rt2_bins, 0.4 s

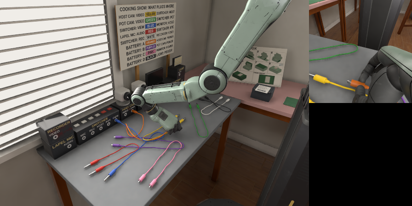R 414 -42 17, 1 -48 -87, -99 14 -9, 0, tips 22 42 129, 25 67 131, 8 53 76, -14 51 67. Base. Camera 56 727 635, 46 -75 -48, -85 -52 1

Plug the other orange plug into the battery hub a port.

0 128 128 134 127 124 130 255 128 126 129 127 130 129 128 128 128 128 129 128 128 128 128
